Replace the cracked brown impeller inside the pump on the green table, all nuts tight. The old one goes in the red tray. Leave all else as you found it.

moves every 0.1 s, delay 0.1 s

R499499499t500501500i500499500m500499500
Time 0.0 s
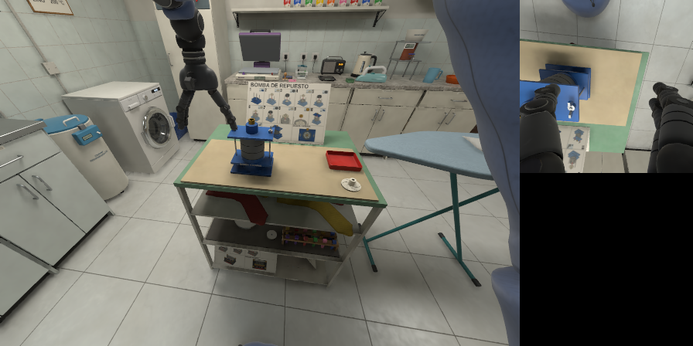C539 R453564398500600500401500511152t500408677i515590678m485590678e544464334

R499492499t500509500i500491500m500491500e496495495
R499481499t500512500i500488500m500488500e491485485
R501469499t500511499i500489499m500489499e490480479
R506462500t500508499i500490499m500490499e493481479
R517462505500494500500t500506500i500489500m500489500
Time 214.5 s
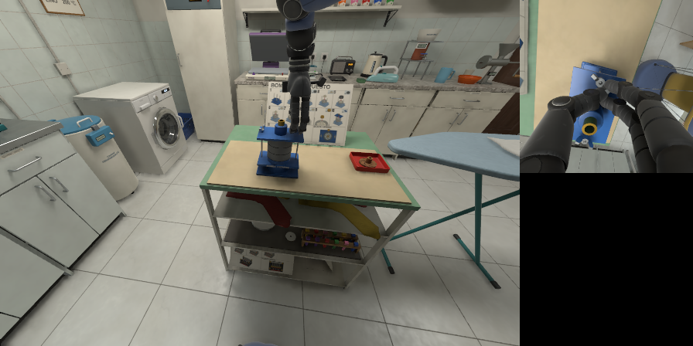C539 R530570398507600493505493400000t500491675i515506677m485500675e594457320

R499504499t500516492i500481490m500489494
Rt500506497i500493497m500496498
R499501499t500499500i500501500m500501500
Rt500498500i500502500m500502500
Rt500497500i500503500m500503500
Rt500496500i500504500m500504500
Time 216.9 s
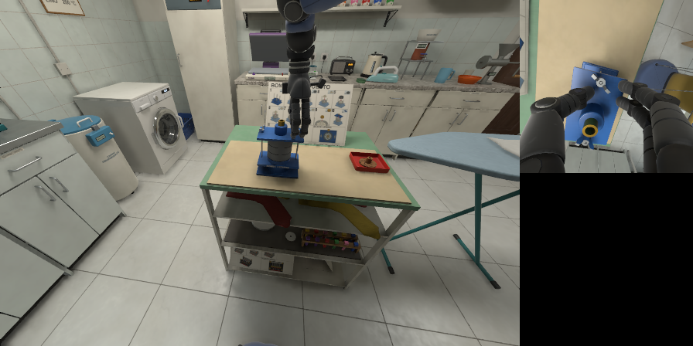C539 R530571399506600494505494400037t500469677i515529678m485528678e595458321

R523495502500500500500t500501500
R526494494t500499500
R520496483t500500501
R509499475t500501500
R495499473t500501500
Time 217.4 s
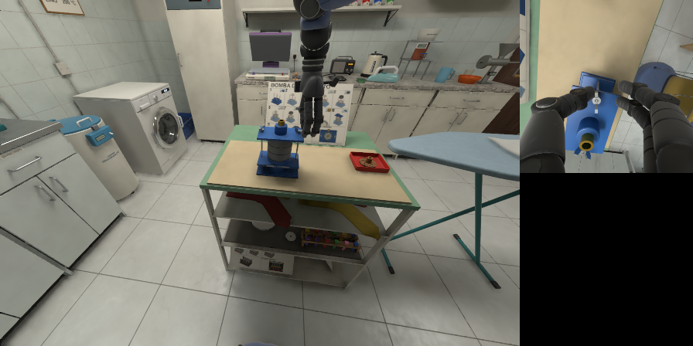C539 R540569395506600494505494400037t500469677i515529678m485528678e604456314

R481498480
R473498491t500501499e486498505
R473499505
R478499516
R492500523
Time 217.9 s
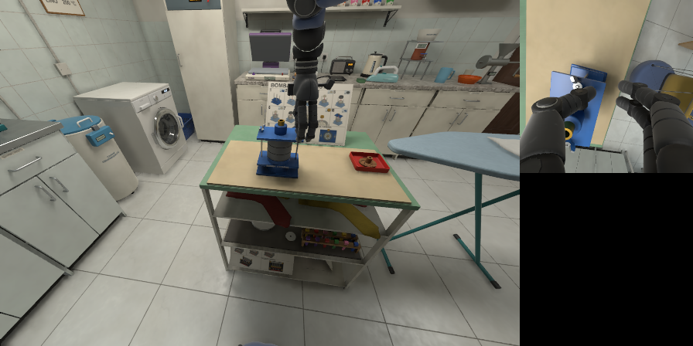C539 R530569391507600494505494400034t500472676i515529678m485528678e597456317

R505500525
R518499517t500498501
R525498506
R524498492e518498490
R517498481t500499500
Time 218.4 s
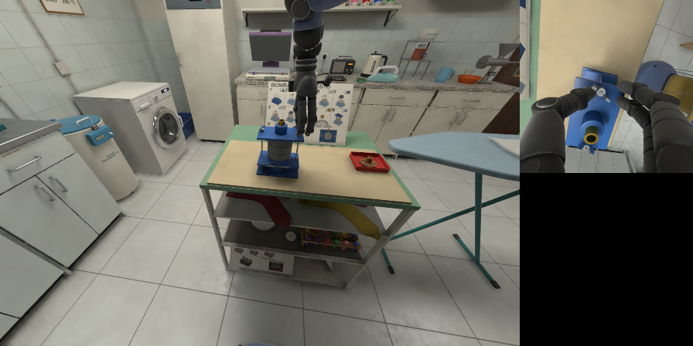C539 R537569399506600494505493400036t500470677i515529678m485528678e600457317

R504498474
R492499474t500501500
R480499482
R473499493
R474499508
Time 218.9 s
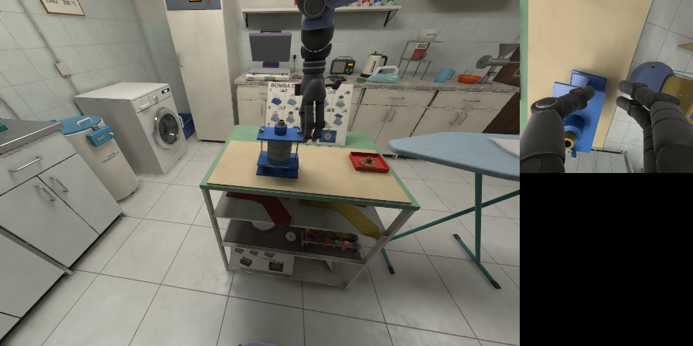C539 R535569389506600494505494400036t500470677i515529678m485528678e602456315

R480499519
R495500524e483504512
R509500523e492503507
R520498514t500499500
R525498503
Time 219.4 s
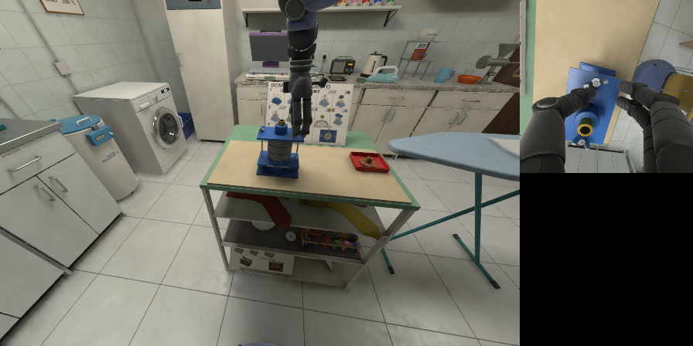C539 R532570399506600493506493400035t500471677i515529678m485528678e596456318

R523498489
R515499478
R501499473
R488498475
R476498486e491498502
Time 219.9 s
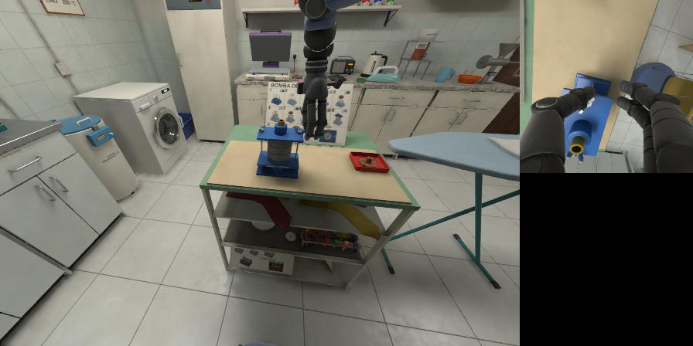C539 R539570391506600494505494400037t500469677i515529678m485528678e604456313

R472499498t500501499e482499509
R475499511
R484499521
R500500524
R512500521t500498501
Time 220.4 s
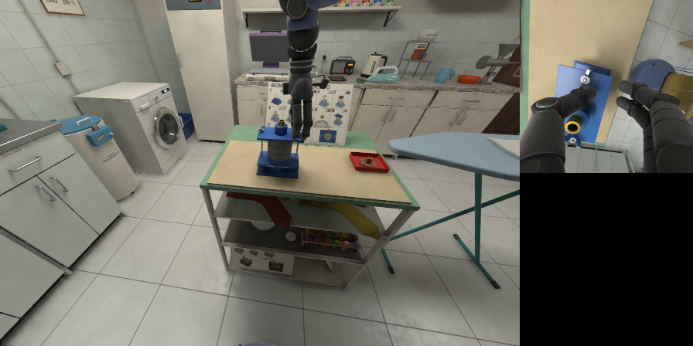C539 R529569395507600494506493400034t500472676i515529678m485528678e595456319

R515499512
R512498503
R505498499
R501498499
hold
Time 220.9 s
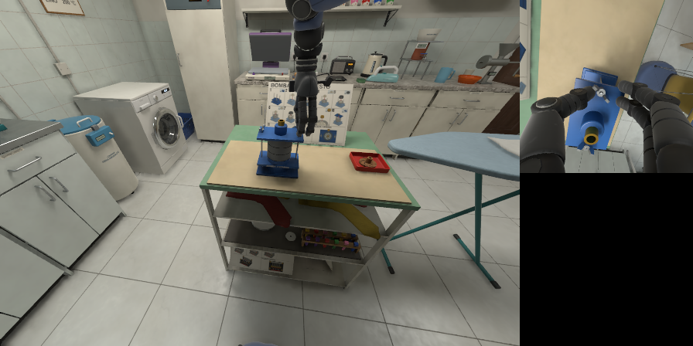C539 R535570399506600494506493400036t500469677i515529678m485528678e597457319

hold
R498501501501479502500i500497500m500496500e500497496
R498502503502457505500i500496500m500495500
R497502503502448506500i500496500
R498502503503451506500i500496500m500495500e507495491
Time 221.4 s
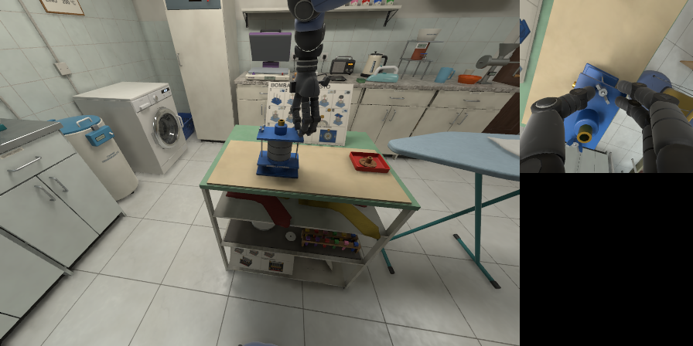C539 R535570400504600497544496410033t500469677i515526678m485525678e598455315

R498501502502470504500i500496500m500495500
Ri500496500m500495500
R499499499500499500500i500496500m500495500
R499499499500503500500i500496500m500495500e505506505
R500499499501520500500i500496500m500495500e517519513
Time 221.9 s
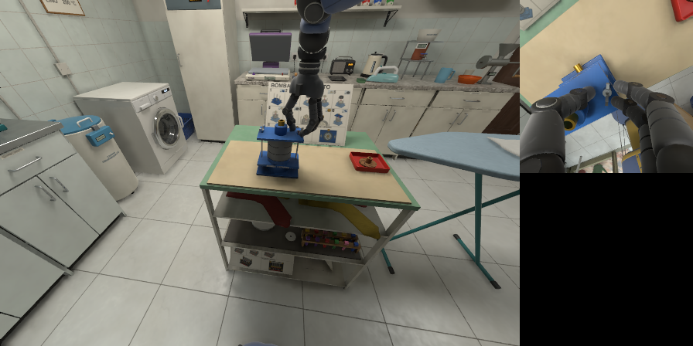C539 R534571401500600500573500432027t500470677i515520678m485518678e599454314

R500499500501539500500i500496500m500495500
R500499500500548500500i500496500m500495500
R499499499500548499500i500496500m500500499
R498499499500546499500i500496500m500500499e504509508
R499499499500545500500i500496500e503506505
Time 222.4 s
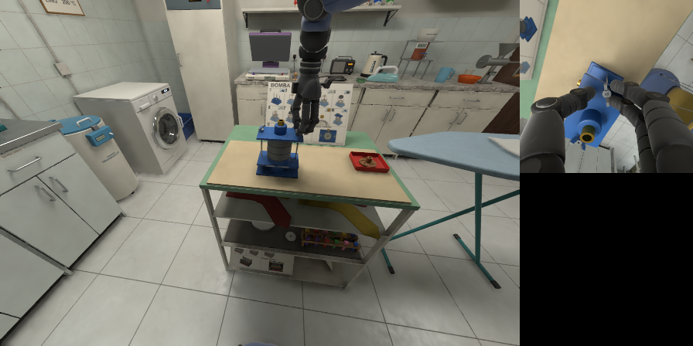C539 R534571402500600500509500400023t500470677i515515678m485515678e606462319

R499498499500545500500i500496500
R499499499500547500500i500496500m500499500
R499499499500548500500i500496500e506512509
R500499499500548500500t500501500i500501500m500498499
R499499499500549499500t500505499i500498499m500495498
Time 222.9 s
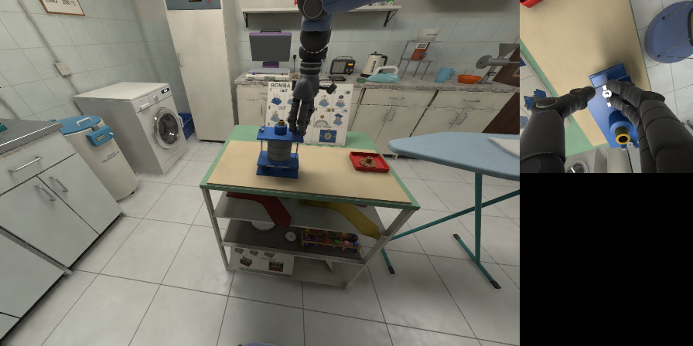C539 R534571401500600500430500428021t500470677i515509678m485518679e610467322

R500500499500549499500t500510497i500495497m500490496e505513510
R499499499500549500500t500514495i500491496m500486495
R499499499500549500500e505512508
R500499500500548499500t500507498i500490497m500487496
R500499500500547499500t500504500e501508506
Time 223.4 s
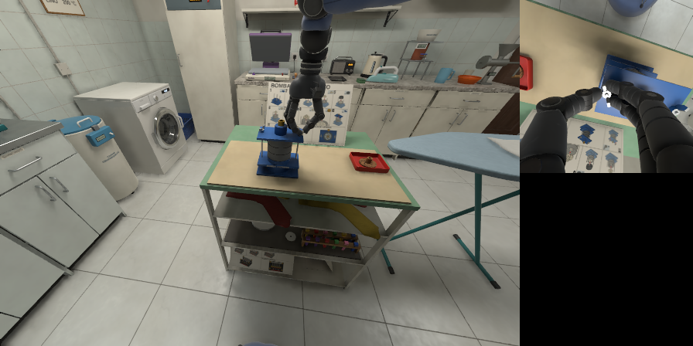C539 R534571401500600500401500510004t500484672i515506676m485515678e613474326

R501499499500535500500m500486495e500501501
R502499499500517500500
Ri500493497
R502499499499501499500
hold
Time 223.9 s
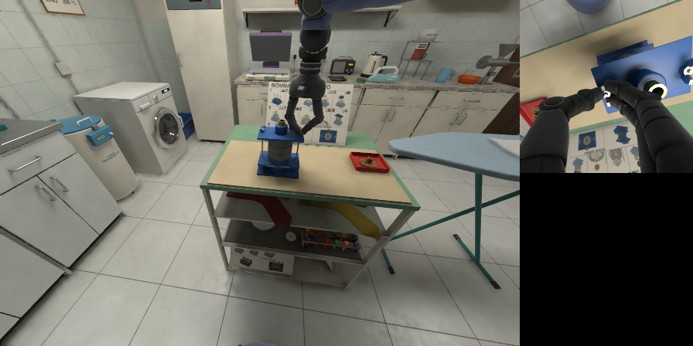C539 R534571401500600500413499549002t500485673i515504677m485515679e614473326

R502500499
Rt500501499i500496498m500493497
R503498499t500501500i500501500m500500501e498495496
Rt500498500i500501500m500501500e497493495
Rt500496501i500502500m500501500
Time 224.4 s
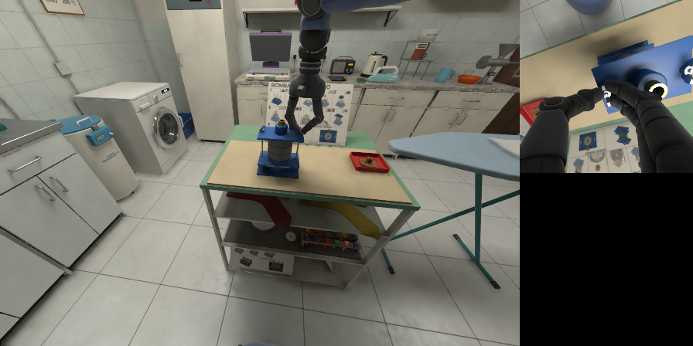C539 R534571401500600500413500549004t500485673i515507677m485518680e613472325

R500495499t500496500i500501499m500501498e496493496
R500488499t500500499m500500499
R499479499500495500500t500503500
R499473499501487500500t500504500m500497499
R496472499501475500500t500501501i500504500m500500499
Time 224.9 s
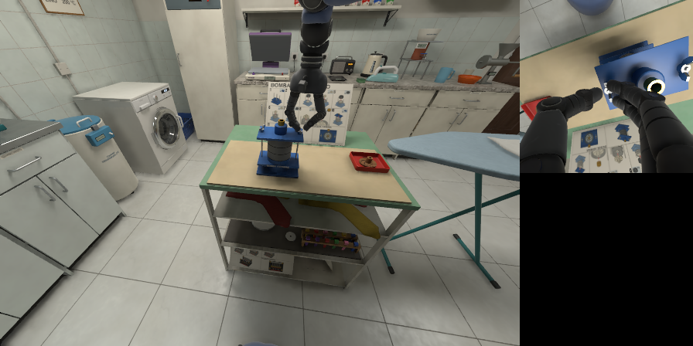C539 R535565401500600500411500545008t500484673i515509677m485521679e610466321

R492477499500462500500t500497502i500510501
R487484500500454500500t500495503i500510501
R482490501500450500500t500495503i500507501e477484496
R476494502500448500500e472484497
R469495501500448500500t500498501i500502500e469486500
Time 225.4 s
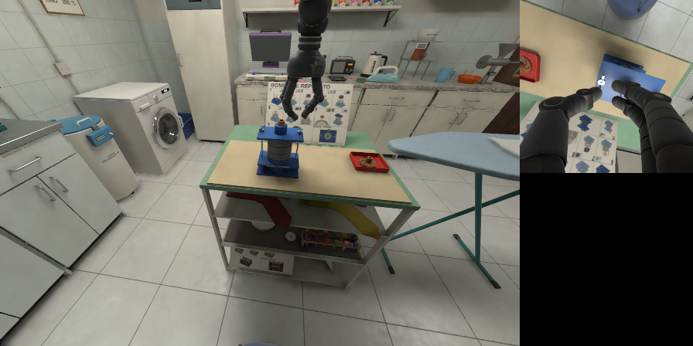C539 R529556402500600500404500471017t500480676i515519678m485521678e600458318

R465497501500448500500e468488502
R465497502501448500500t500499500e467488501
R464499502501448500500e467490500
R465499502500449501500e467491499
R467501502500449501500e469491499
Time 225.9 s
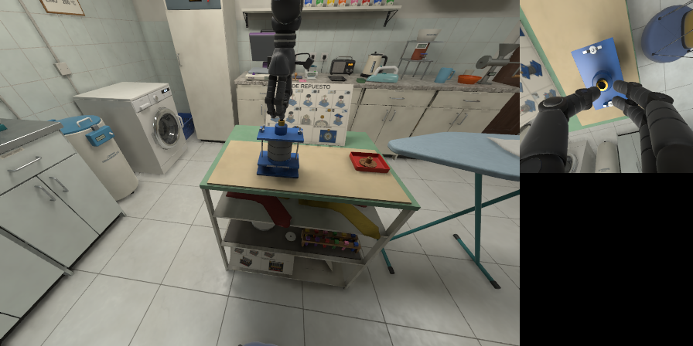C539 R512556403501600500469500405020t500478677i515520678m485521678e581451317

R469505502501448501500e470493499
R474509501501449501500e475494499
R483512500501449500500
R490512500500448501500
R496510499500448501500
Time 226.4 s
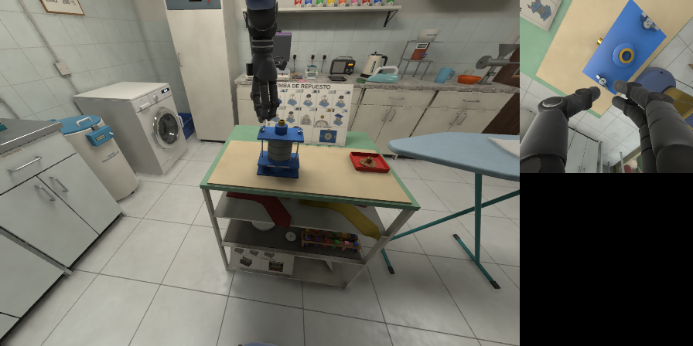C539 R499560404501600500560499420020t500478677i515521678m485521678e567447315

R499505499501459501500
R499501499501479500500
R499500499500494500500
hold
hold
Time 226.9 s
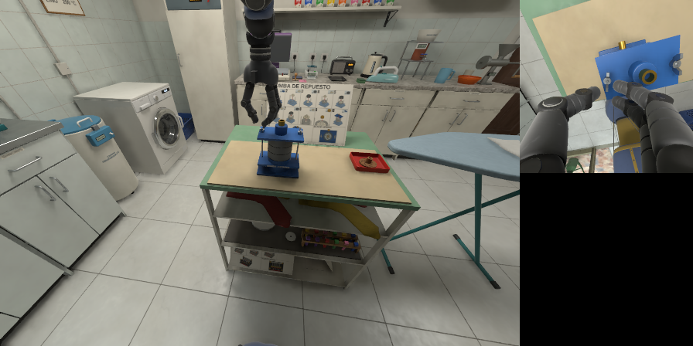C539 R499563404500600500590500457020t500478677i515521678m485521678e565445313

R501502504e505507508
R503506507501500500500e509513515
R503510506e510515517
R500511501e509513515
R499511499500500500500e508512514
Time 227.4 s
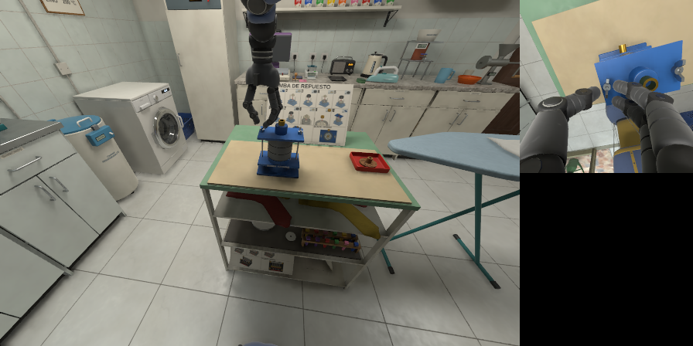C539 R500567407500600500590500456020t500478677i515521678m485521678e569449318

R499510498t500504500i500497500m500496500e507511513
R499508499t500505500i500496500m500495500
R499507499t500505500i500497501m500495500
Rt500505500i500498501m500495500
Rt500505500i500497501m500495500
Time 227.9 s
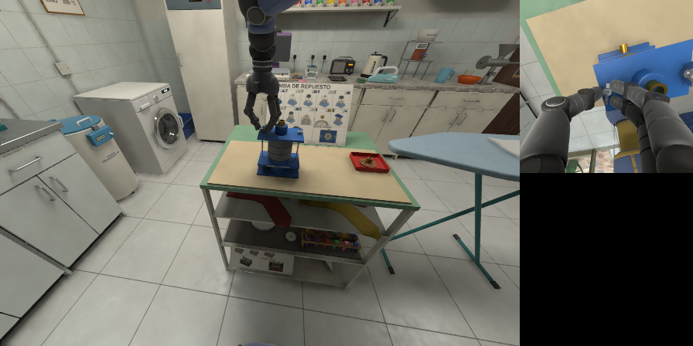C539 R500571407500600500590500457009t500483677i515514677m485516678e571452322

Rt500499500i500502501m500495500
R500500499500503500500m500494499
R500500499500521500500t500507497i500496498m500496498
R499499499500540500500t500514495i500493497m500494497
R500500500500549500500t500518493i500492497m500489495
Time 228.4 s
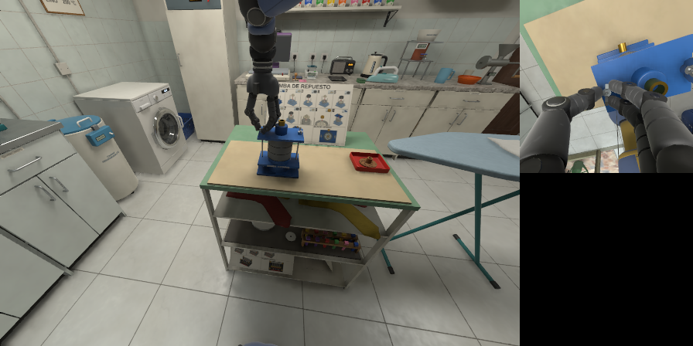C539 R500571407500600500574501432005t500484677i515511677m485514679e574455324

R500499499500551500500t500516494i500492497m500487495
R500500498500552500500t500514494m500485494e509516514
R500500498500552499500
R499500498499551499500m500484493
R499501498499551500500
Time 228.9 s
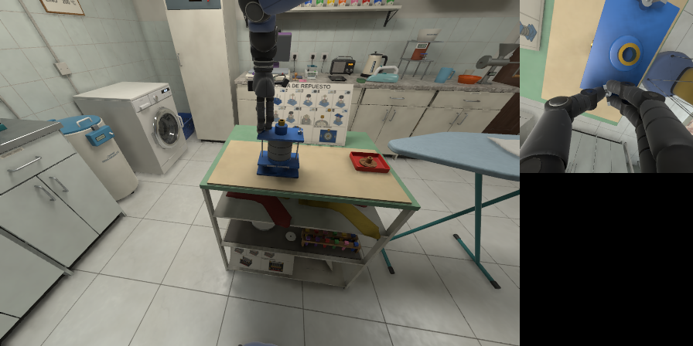C539 R500571407500600501498501400002t500487676i515509676m485515679e580463331

R500501499499551500500t500510496e507517514
R500502499499551499500t500506498m500488495
R499502499499551499500
R500502499500552500500t500506498m500487495e506517513
R500502499500551500500
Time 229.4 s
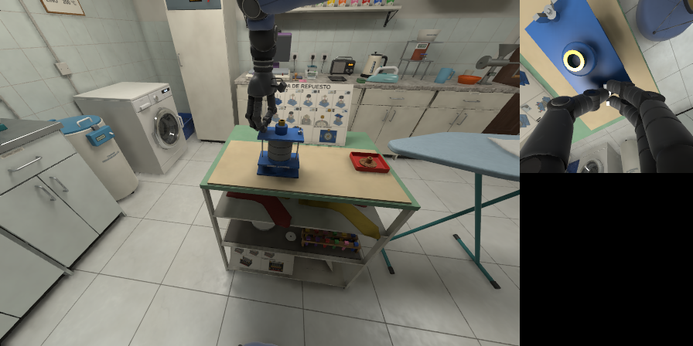C539 R500570407500600501413500451000t500494673i515509676m485515679e585470336

R500502499500551500500
R500502499499551500500e505516511
R500502499499551500500e503511508
R501502499500549500500e500501501
R501502499500546500500
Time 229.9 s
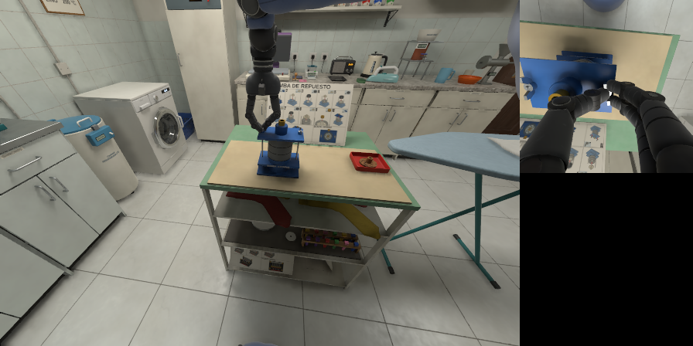C539 R500571406500600500405500531000t500494673i515509676m485515679e586475339

R501502499500533500500e502506504
hold
R501502499500504500500m500484493
hold
hold
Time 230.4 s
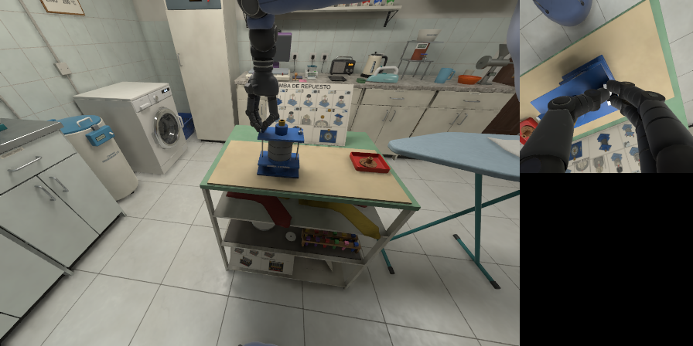C539 R500570406500600500423500564000t500494673i515509676m485516679e587475340

R501501499m500485494e499499499
R501500499t500502499i500497499m500493498e497495497
Rt500499500i500501500m500501500
R501499499t500498500i500502500m500502500
R501495499t500496501i500503500m500502500e498495497
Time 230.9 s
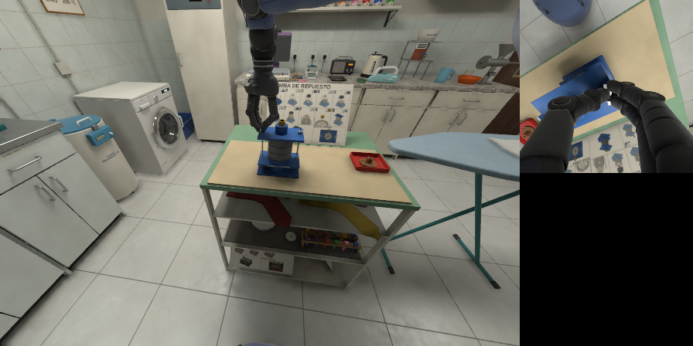C539 R500570406500600500423500564000t500495672i515510677m485518680e586473338

R500488499t500495501i500503500m500502500e494488492
R499480499t500490502i500507500m500503499e489480486
R498474498500499500500t500489502i500508501m500502498e485473481
R498464495500495500500t500491502i500506501m500500498e480461469
R500457490501491500500t500492502i500505501m500501500e478455459
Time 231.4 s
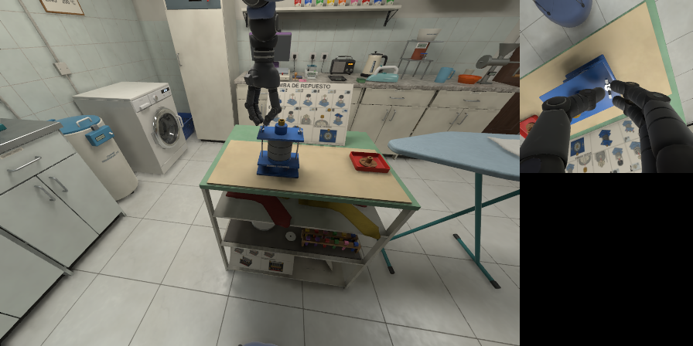C539 R501560405500600499421500562016t500482675i515519678m485522678e580460328

R503456484501484500500t500487501i500512500m500509500e485461459
R505460479500477500500t500480501i500519500m500517500e494471466
R506467480500474500500t500482500i500517500m500516500e498477471
R504474482500474500500t500489500i500511500e498481475
R502479485500474500500
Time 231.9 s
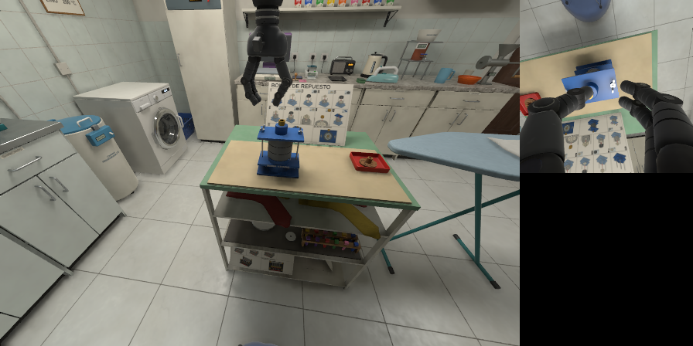C539 R503542398500600500405500531054t500460677i515537678m485538678e576443309

R501483488500474500500
R501487490499474500500
R501489491499474499500e499496494
R501493492500474499500
R501496494500476500500
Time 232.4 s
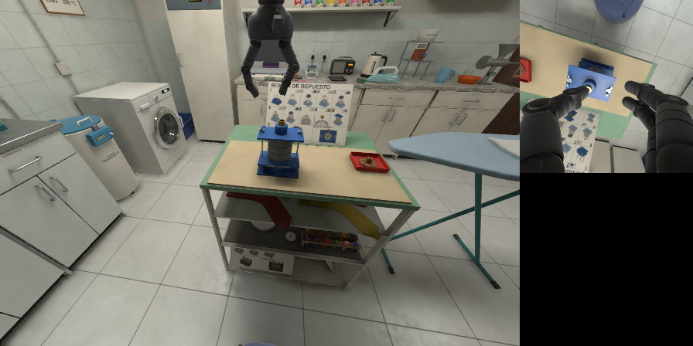C539 R505534392500600500401500483059t500458676i515540678m485540678e576439302

R500498495500485500500
hold
R498499499
hold
hold
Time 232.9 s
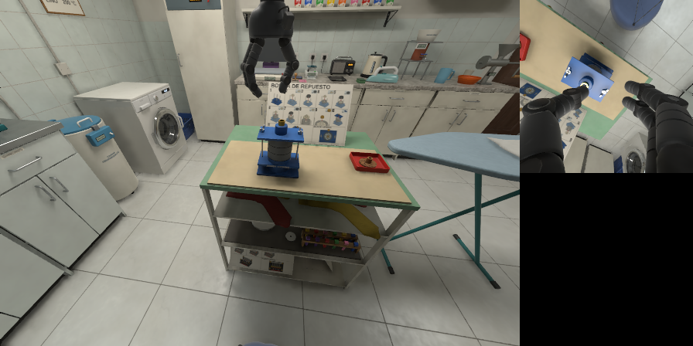C539 R505534391500600500406500465059t500458676i515540678m485540678e576438300

hold
hold
hold
hold
hold
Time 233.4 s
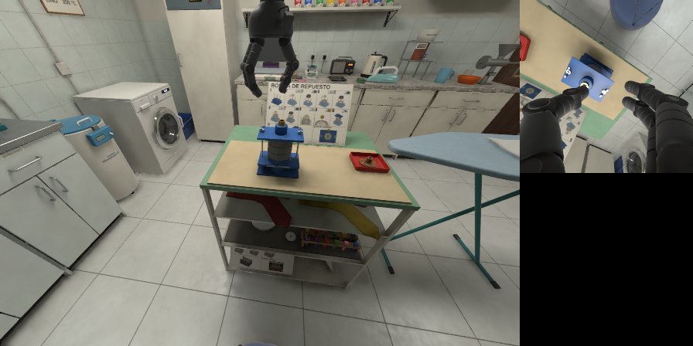C539 R505534391500600500406500465059t500458676i515540678m485540678e576438300

hold
hold
hold
hold
hold
